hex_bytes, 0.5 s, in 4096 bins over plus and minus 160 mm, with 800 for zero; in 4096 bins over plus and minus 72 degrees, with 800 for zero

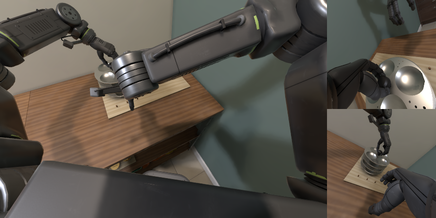R -110 318 254, -17 98 -4, -19 0 98, 64, tips 12 1 105, 18 77 105, 3 77 105, -11 78 102, -23 77 91. L -239 346 473, 0 100 0, -100 0 3, 24, tips 12 -20 104, 20 -57 105, 5 -57 104, -9 -36 47, -18 -35 43. Base. Camera 501, 0 83 55, 100 0 0

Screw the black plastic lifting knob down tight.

80080080080080080032B8008008008008008008008008008008008008008008007F37F67B08037FC79AB0C7DE94086C81674F83180275983C800800800800800800800800800
